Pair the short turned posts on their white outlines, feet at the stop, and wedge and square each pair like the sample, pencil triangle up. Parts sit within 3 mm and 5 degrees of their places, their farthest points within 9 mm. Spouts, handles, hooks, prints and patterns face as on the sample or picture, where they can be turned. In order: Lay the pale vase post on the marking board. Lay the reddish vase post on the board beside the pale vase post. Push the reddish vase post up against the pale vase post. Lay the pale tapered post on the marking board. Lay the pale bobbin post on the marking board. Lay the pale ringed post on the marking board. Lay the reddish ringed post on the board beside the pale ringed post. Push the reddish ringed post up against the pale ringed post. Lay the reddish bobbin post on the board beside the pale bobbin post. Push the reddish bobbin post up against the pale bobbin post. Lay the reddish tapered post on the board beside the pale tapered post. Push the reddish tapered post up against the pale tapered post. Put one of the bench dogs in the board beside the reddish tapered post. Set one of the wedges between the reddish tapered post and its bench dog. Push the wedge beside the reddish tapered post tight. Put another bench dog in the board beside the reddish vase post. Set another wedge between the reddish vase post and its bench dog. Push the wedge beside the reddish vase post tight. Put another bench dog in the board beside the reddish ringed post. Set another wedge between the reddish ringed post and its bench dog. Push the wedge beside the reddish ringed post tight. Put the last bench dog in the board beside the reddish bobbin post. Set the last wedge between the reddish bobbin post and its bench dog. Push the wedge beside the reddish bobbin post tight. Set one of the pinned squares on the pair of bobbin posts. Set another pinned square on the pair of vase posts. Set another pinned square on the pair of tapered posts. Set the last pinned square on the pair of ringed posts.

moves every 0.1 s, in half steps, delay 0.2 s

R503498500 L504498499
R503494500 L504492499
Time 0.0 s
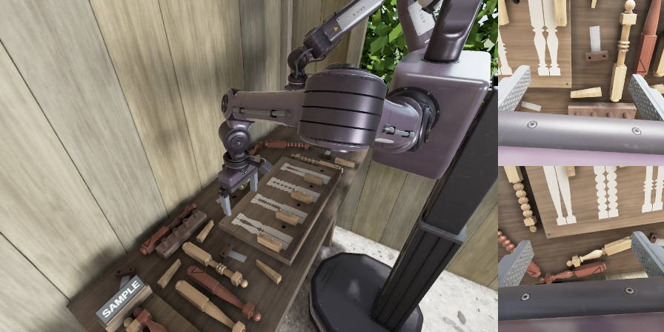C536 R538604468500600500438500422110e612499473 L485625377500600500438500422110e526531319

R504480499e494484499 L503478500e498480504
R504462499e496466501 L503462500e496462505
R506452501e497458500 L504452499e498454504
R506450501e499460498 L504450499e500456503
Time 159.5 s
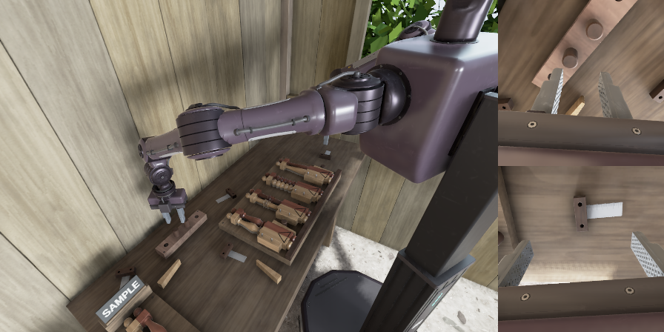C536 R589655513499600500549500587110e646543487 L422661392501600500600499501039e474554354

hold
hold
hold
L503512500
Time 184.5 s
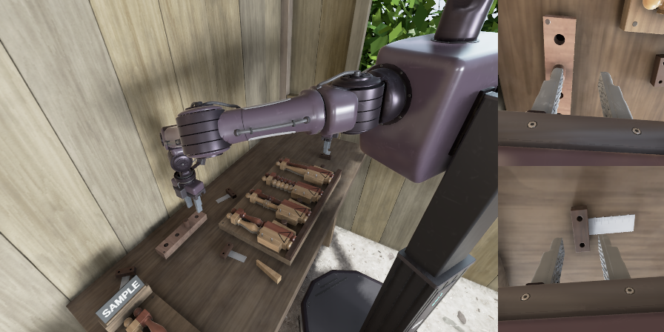C536 R588673513500600501549499587038e641557486 L436658404502600499582498443039e474553352

L495518496
hold
L504498499
hold
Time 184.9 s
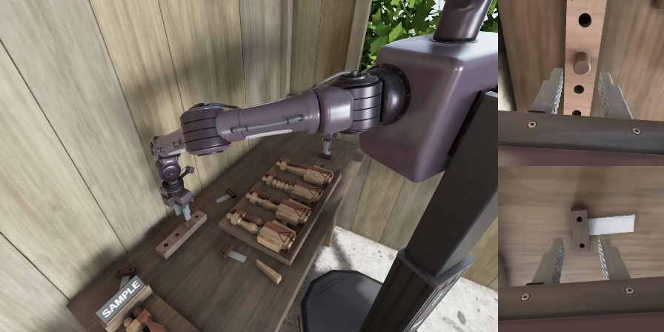C536 R588673513500600501549499587038e642556486 L428665402501600499582499443039e474556358

R502498499
hold
hold
L504496499
hold
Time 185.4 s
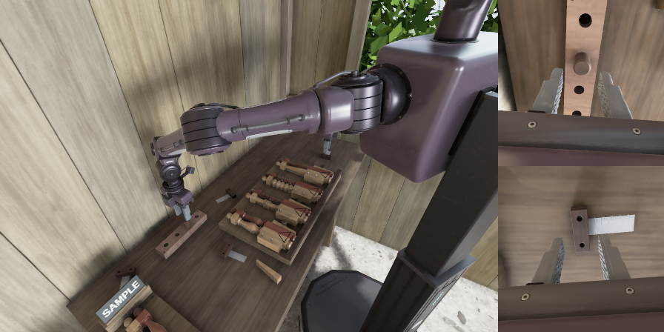C536 R588673513500600501549499587038e641556486 L428665402500600499582499443039e474556358

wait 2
L504510499501498502500
L504524499
L506532498
L504534499
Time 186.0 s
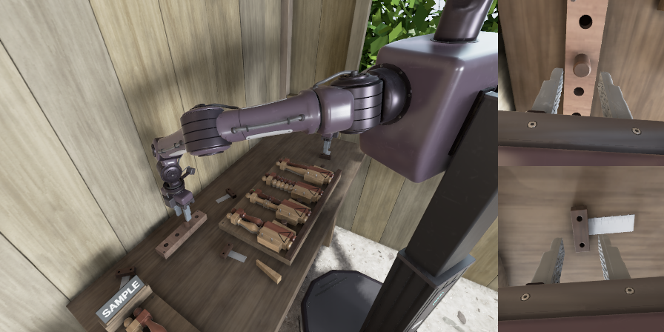C536 R588673513500600501549499587038e641556486 L428667402500600500583500444039e474557359

L503532498
L503526498
hold
L503500498
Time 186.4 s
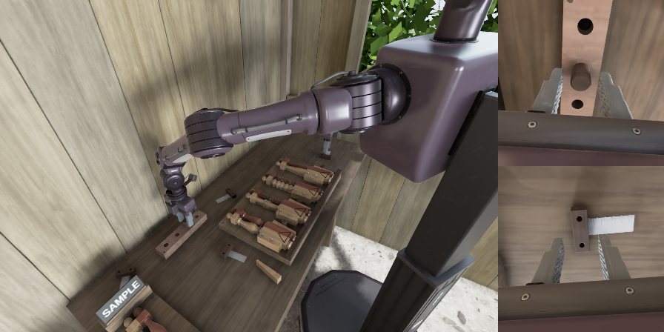C536 R588673513500600501549499587038e641556486 L428675402500600500583500444039e474560362

L503496498500500500461
hold
L502498499
hold
hold
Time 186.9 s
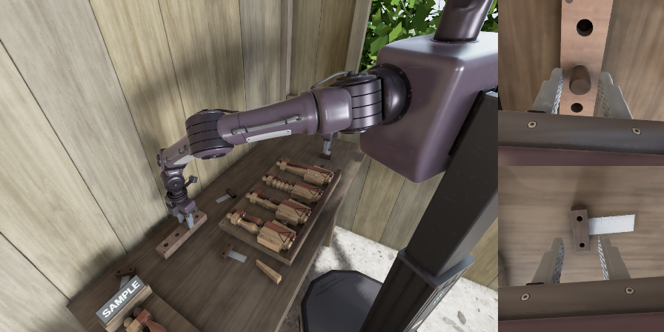C536 R588673513500600501549499587038e641556486 L428675402500600500583500444039e474561362

hold
hold
hold
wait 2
L504480499
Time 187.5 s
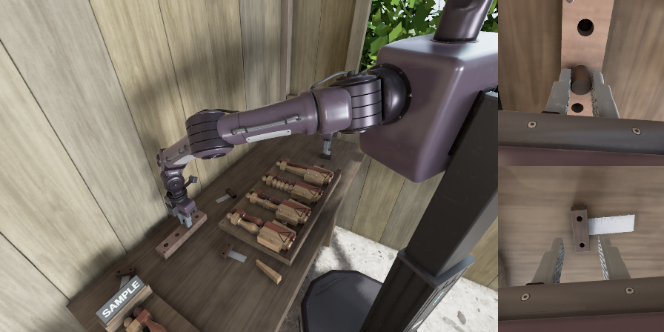C536 R588673513500600501549499587038e641556486 L428675402500600500583500444021e474561362

L504460499
L503442498
L506432498
L519432506
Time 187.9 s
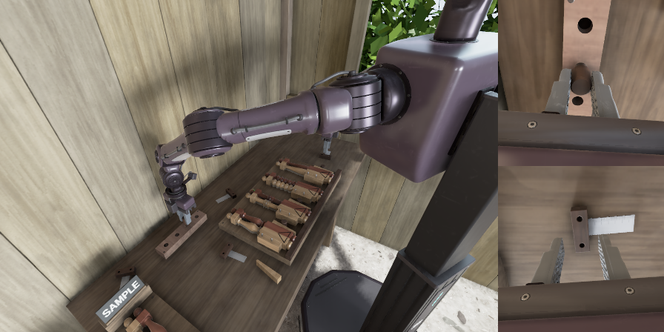C536 R588673513500600501549499587038e641556486 L428668402500600500583500444021e474557358

L539440514
L573458527500500500500
L601476536
L614488540
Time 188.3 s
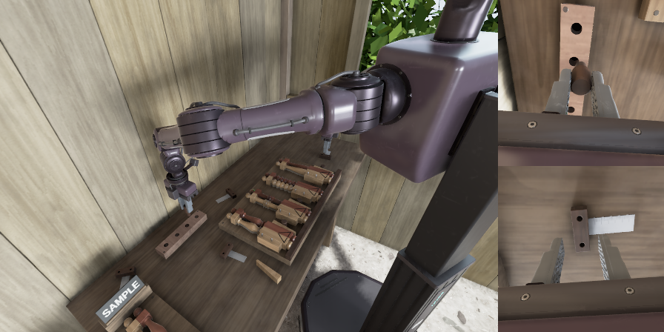C536 R588673513500600501549499587038e641556486 L437656406500600500583500444021e474552350

L616496540
L616498543
L618500542e494498529
L618500542
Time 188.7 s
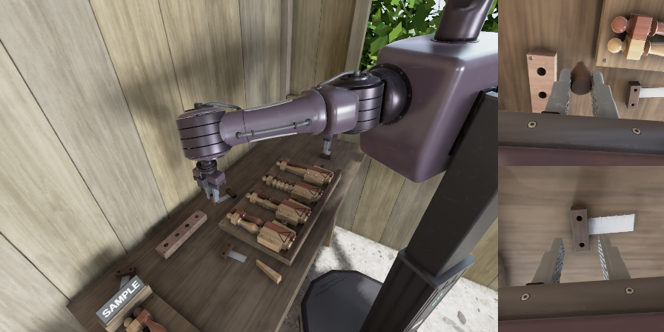C536 R588673513500600501549499587038e641556486 L462654415500600500583500444021e475552350

L616498543
L616498540
L616498540
L616500543
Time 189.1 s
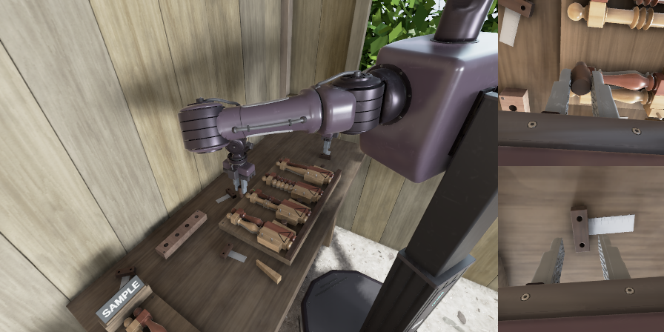C536 R588673513500600501549499587038e641557486 L488655425500600500583500444021e474553359

L616500543
L615498541e515514597
L615498541e524514603
L618498542e533516606
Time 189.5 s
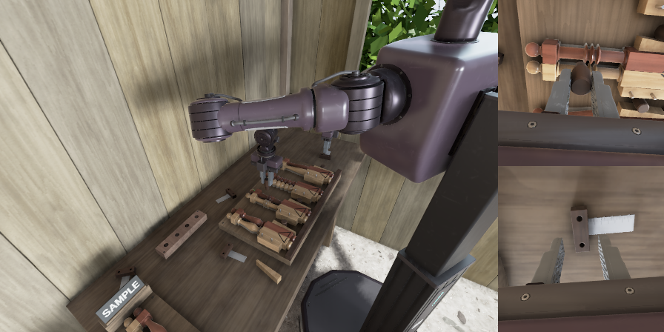C536 R588673513500600501549499587038e641557486 L513655434500600500583500444021e475557378

L618498542e545506613
L615502541e557502612
L611508539e567514602
L600528535e569530584
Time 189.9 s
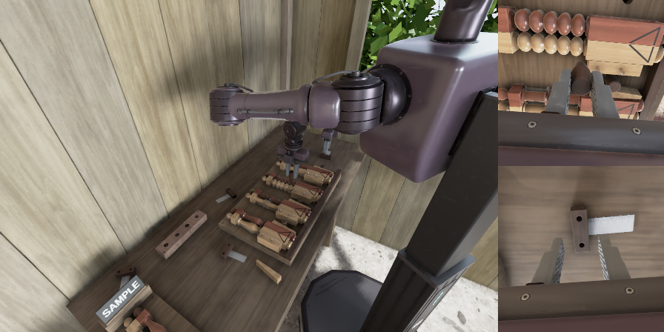C536 R588673513500600501549499587038e641557486 L535655443500600500583500444021e482559396

L584548529e565538564
L549550517
L519540506
L503522498
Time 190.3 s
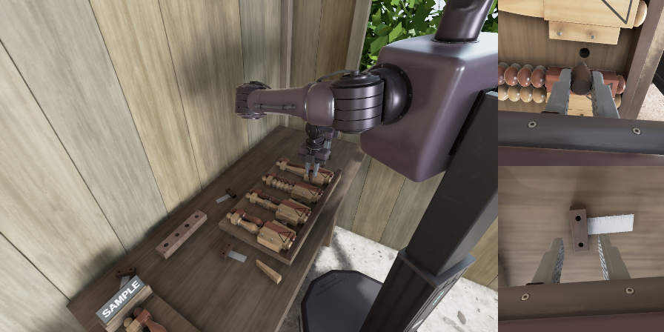C536 R589673513500600501549499587038e641556486 L556664451499600499583500444021e498566417

hold
hold
hold
hold
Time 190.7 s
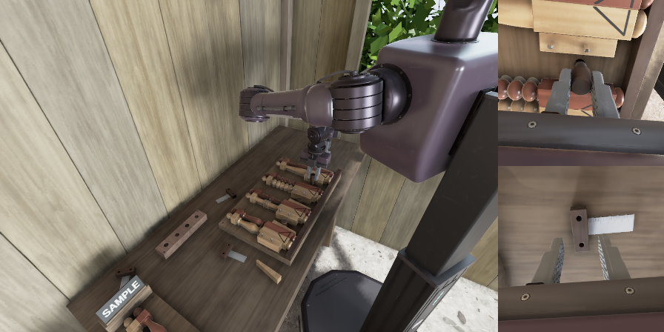C536 R588673513500600501549499587038e641556486 L557667451500600500583500444021e499567417

hold
L499498498
L496498498
hold
hold
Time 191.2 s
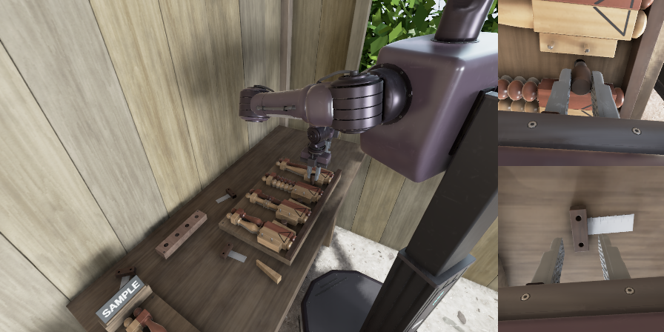C536 R589673513500600501549499587038e641556486 L557667451500600500583500444021e499567417

hold
L500502497
L499506496
L499510496
L499510496
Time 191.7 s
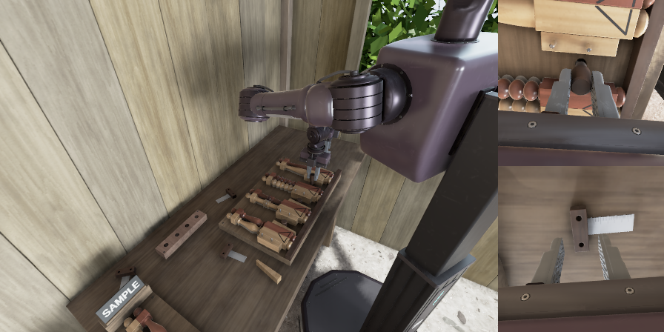C536 R589673513500600501549499587038e641556486 L556667451500600500583500444021e499568417

L499508496
L499508496
L500510497
L500510497
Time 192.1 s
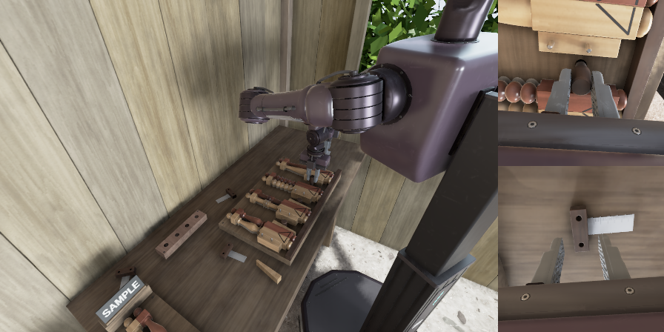C536 R589673513500600501549499587038e641556486 L556670450500600500583500444021e499569416

L500510497
L500512497
L500514497
L500514497
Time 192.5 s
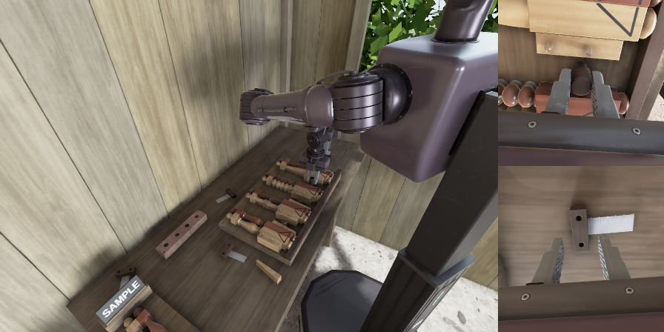C536 R589673513500600501549499587038e641556486 L556671450500600500583500444021e499570416

L500516497
L500516497
L500516497
L500516497
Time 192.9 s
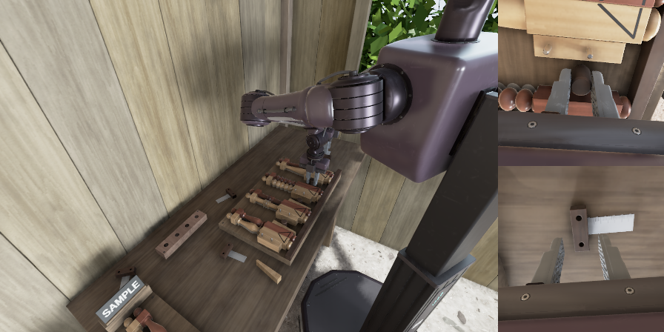C536 R589673513500600501549499587038e641557486 L556674450500600500583500444021e500571416

L500516497
L500514497
hold
hold
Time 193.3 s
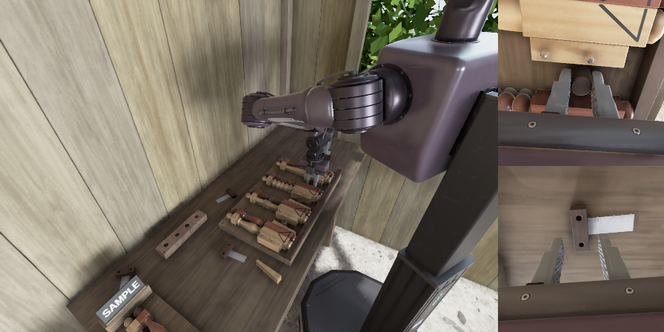C536 R589673513500600501549499587038e641557486 L556676450500600500583500444021e500572416

L500506497
L500502497500500500515
L500500497
hold
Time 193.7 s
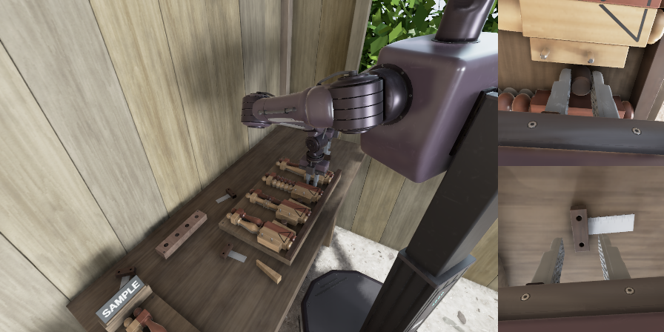C536 R589673513500600501549499587038e641557486 L556676450500600500583500444021e500572416

hold
hold
hold
L499480496
L497460492
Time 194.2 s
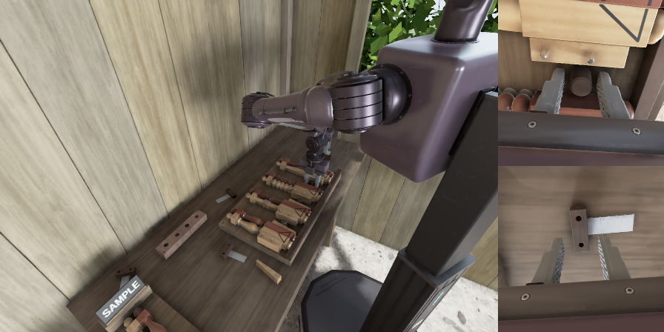C536 R589673513500600501549499587038e642556486 L556676450500600500583500444036e500572416

L486438476500502500500
L472426454500502500540
L457440425500504500540
L446466403500504500540
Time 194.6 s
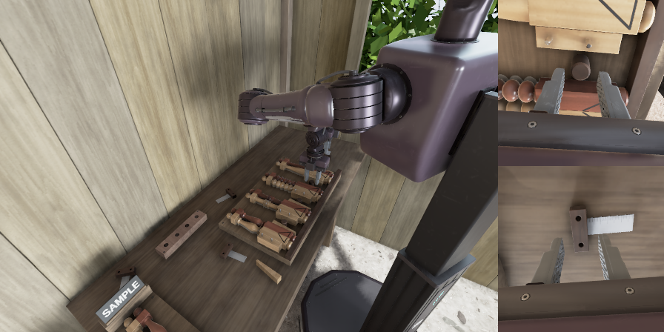C536 R589673513500600501549500587038e642556486 L554666447500600500582500443036e494566412

L440486393500504500540
L440496393500506500540
L441500395498506501540
L440500393498504501534
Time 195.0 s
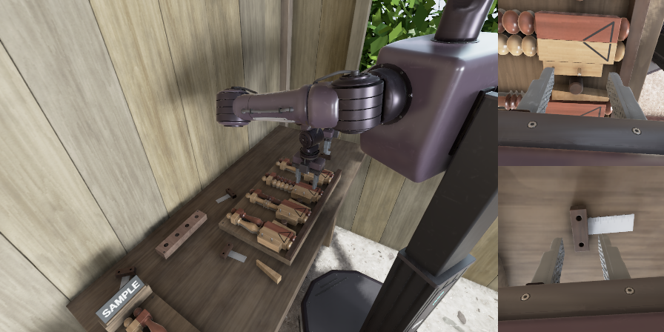C536 R588673513500600501549499587038e642556486 L544659429500600500581500441066e483562398

L440500393500504500500e472474353
L442500394500506500500
L443498398
L443500398497504500500
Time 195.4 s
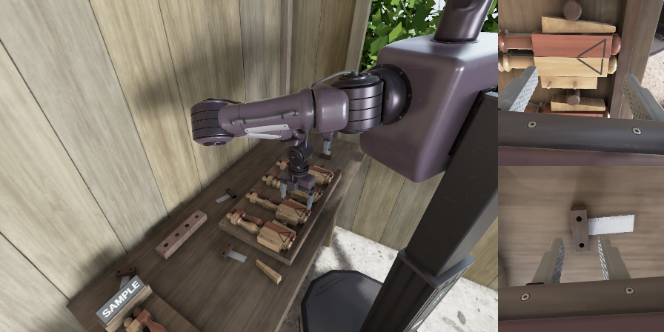C536 R588673513500600501549499587038e641557486 L530659406500600500578500438101e474558368

L443500395500506500500
L442500394500506500500e581452340
L442502394498504501500
L440508398498504501500
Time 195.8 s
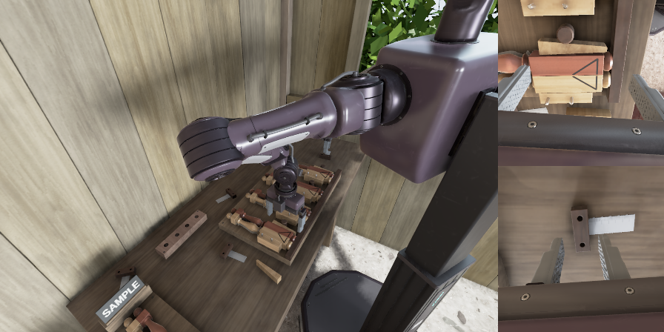C536 R588673513500600501549499587038e641557486 L515659380501600500576500435110e487548320

L445526409500506500500
L455546422e509468496
L471550449e472484530
L489542478500502503500e462500536
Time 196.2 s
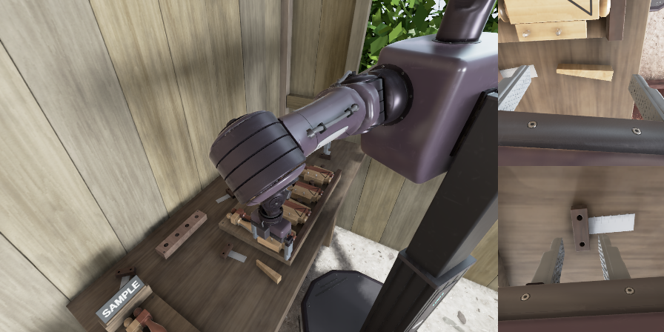C536 R589673513500600501549499587038e641557486 L503664359501600500573499432110e499538308

L499522496e476508524
hold
L506498498500500500500
hold
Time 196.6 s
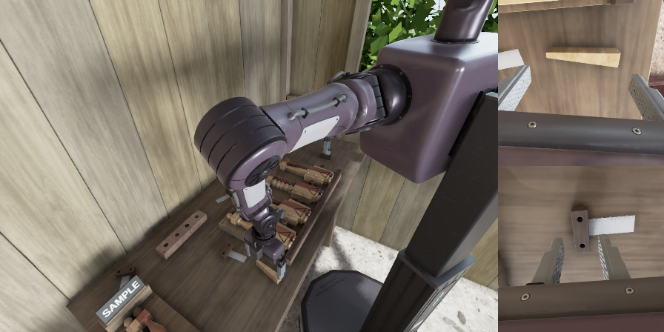C536 R588673513500600501549499587038e641557486 L500671354500600499573500431110e494538313

L502500499
L503510500
L504520502e477512523
L506532501e468520535
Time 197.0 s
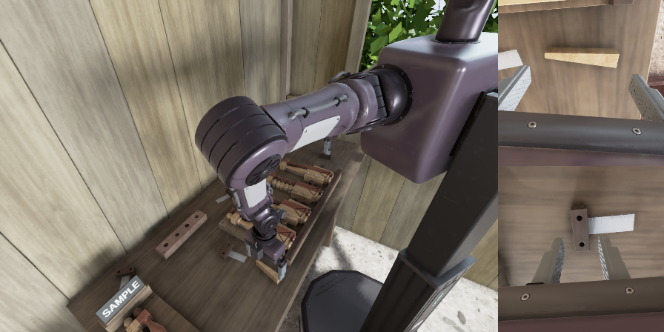C536 R588673513500600501549499587038e641557486 L500671354500600500573500431110e493538314

L506540498e466524539
L506536498e469522539
L504526499
L503514500
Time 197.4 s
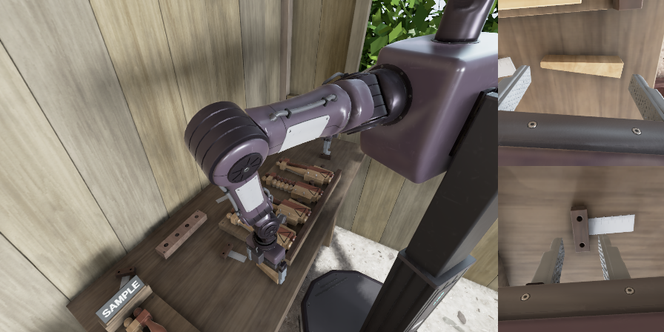C536 R588673513500600501549499587038e641557486 L501679354500600499573499431110e486543322

hold
hold
L503498498502500499460
L502498499502500499460
